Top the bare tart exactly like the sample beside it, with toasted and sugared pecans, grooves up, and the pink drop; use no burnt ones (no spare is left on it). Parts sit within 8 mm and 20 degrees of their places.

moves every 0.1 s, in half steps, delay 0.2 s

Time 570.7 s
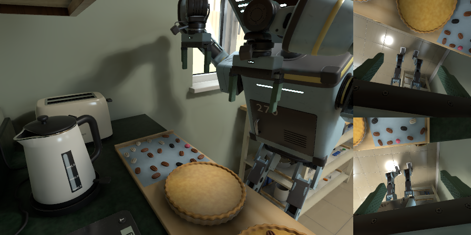C522 R516530444500600499437501577110e515489520 L549546378499600500437500577110e609511335

hold
B500502500
B501507500
B503514500
B505520500
B506525500
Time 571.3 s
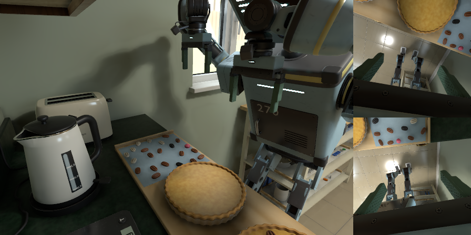C522 R517530443501600499437501577110e516489519 L549546377500600499437500577110e610511334

B506529500
B507532500
B507533500
B507533500
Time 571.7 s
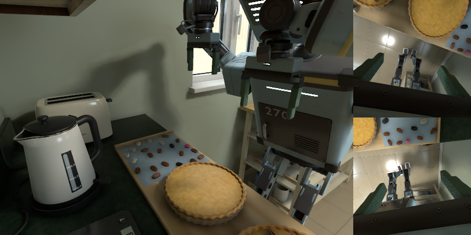C522 R522530432500600499437501577110e521489510 L555546366500600500437500577110e615511324

B507531500
B506528500
B505524500
B504518500
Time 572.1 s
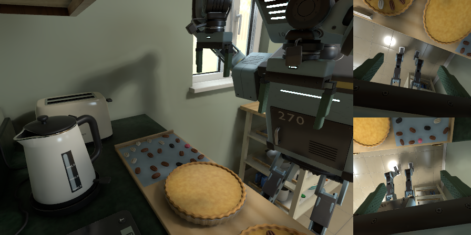C522 R529530419500600499437501577110e527489496 L562546352499600500437500577110e622511311

B503512500
hold
hold
hold
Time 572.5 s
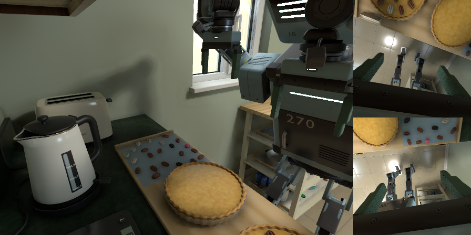C522 R533530412500600499437501577110e531489488 L565546345499600500437500577110e626511303

hold
hold
hold
hold
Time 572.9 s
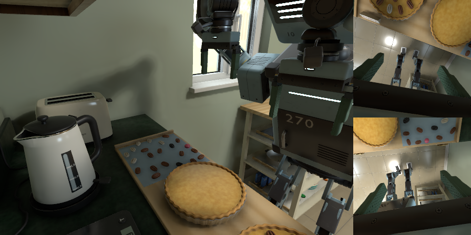C522 R532530413500600499437501577110e531489489 L565546346499600500437500577110e626511303

R500500503498502499500
R503502503498506496500
R506502502498510493500
R507502504497512492500e505500512
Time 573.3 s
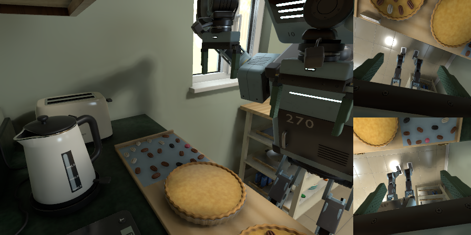C522 R532530413501600498438502578110e531490489 L565546346499600500437500577110e626511303

R509504505493514489500e508500518
R510504506493518486500e509502521
R513502506493522484500e507504522
R515502505493526481500e508506525
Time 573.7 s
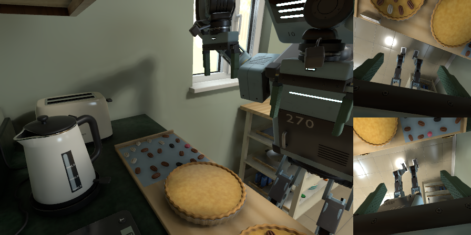C522 R534531413508599495446509584110e532490491 L565546346499600500437500577110e626511303

R516502503491528477500e508508528
R516500503491530474500e508510531
R517496501489534472500e510512532
R518494500489538467500e511516536
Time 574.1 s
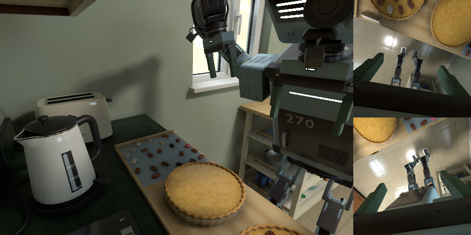C522 R537531414522596485467522592110e534491497 L565546346499600500437500577110e626511303

R520490498490540462500e511518536
R518486497490542460500e510520538
R515482495488544456500e510522540
R515478492489544451500e510526540
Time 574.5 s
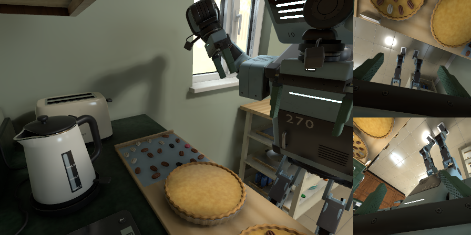C522 R541529414540586469502533594110e536494504 L565546346499600500437500577110e626512303

R511472491490546447500e509530539
R503466490491546440500e507534538
R498462490492544435500e507536538
R491460489493544431500e507540535
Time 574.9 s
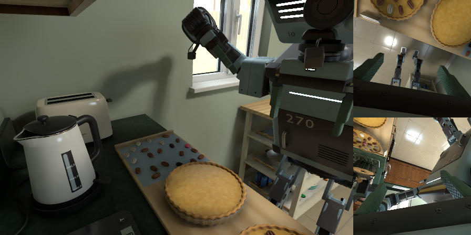C522 R544524413555563446547530583110e538500513 L565546346499600500437500577110e626511303

R485456490493542425500e505544534
R475456492495538420500e501546530
R465458494496534415500e499550528
R457462495497532411500
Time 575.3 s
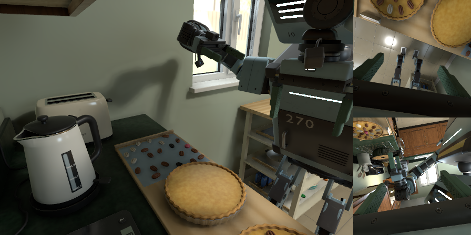C522 R541514410560527424579497561110e540509521 L565546346499600500437500577110e626512303

R450468494500526405500
R446476496501520403500
R440486493502516399500e491552511
R437498491505510396500e486558507
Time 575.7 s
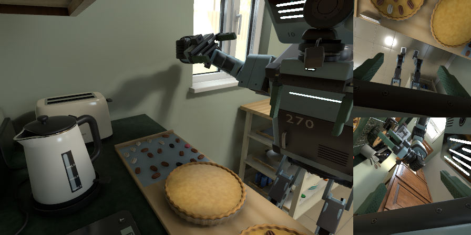C522 R531507409547488412568442544110e539520526 L565546346499600500437500577110e626511303

R432512487506504395500e482558500
R430524480507502393500e480558496
R430538472508502392500e476556488
R432552463513500393500e473548482
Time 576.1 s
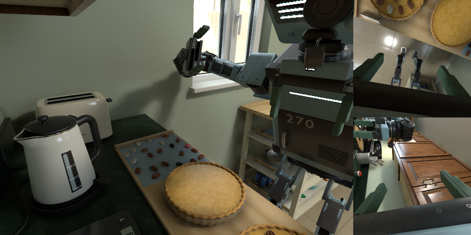C522 R516507407521464409506408538110e536532528 L565546346499600500437500577110e626511303

R437562454517498396500
R443568449521500405500
R456572447524500413500
R469570447527500423500
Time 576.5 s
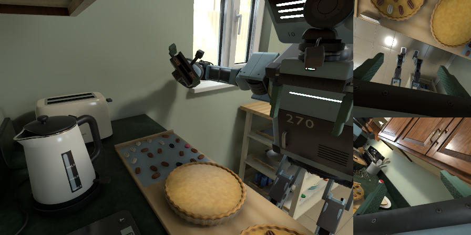C522 R502520398493469405435429528110e530543524 L565546346499600500437500577110e626511303

R479568451530500431500e467512461
R492568454533500436500e469488463
R502570457538500437500e468488460
R514570459541500440500e466494453
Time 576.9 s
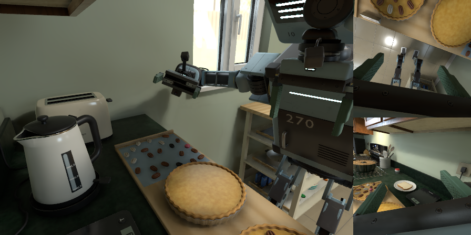C522 R496534386484496401406471517110e523551516 L565546346499600500437500577110e626511303

R523564467540502447500e471490457
R529560478542504454500e474484459
R533554486542504460500e475480455
R535552493542504463500e478476458
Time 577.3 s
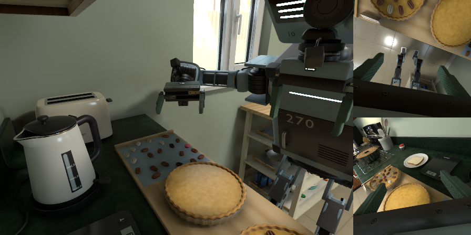C522 R500549378489531406402510514110e516549506 L565545346499600500437500577110e626511303

R536546501544506467500e480474456
R533540510545508472500e483470459
R533534517544508477500e487464463
R530524523542508481500e490460465
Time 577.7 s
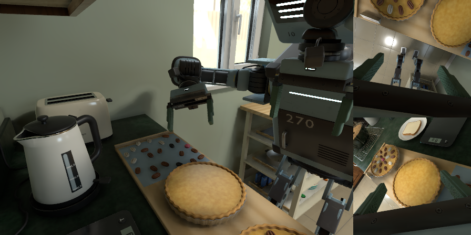C522 R508561377499562422408530525110e512543497 L565546346500600500437500577110e626511303

R526524528543510484500e490468468
R522518532542512488500e492468469
R518510534539512491500e496464471 Le500500500
R516504537538512493500e499462473
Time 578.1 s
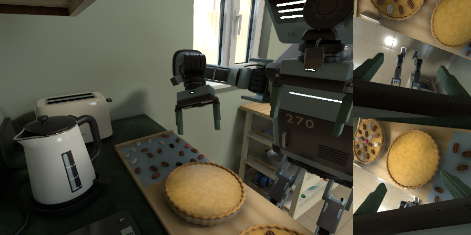C522 R515567382504584446415532542110e509536489 L565546346500600500437500577110e626512303

R513504537535512496500e501464474
R510498535533512499500e501468480
R508496533530512499500e501474480
R507494532527512499500e503474484
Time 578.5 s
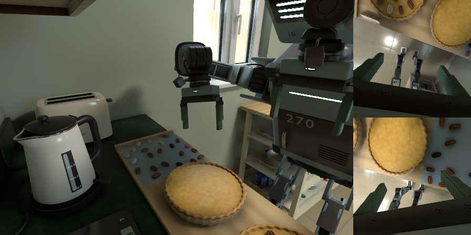C522 R518567390504595470421521557110e509528484 L565546346499600500437500577110e626511303

R504492529524510502500e503476484
R504492527521508503500e503478490
R503490521517506501500e504480493
R502492520514506502500e504484493
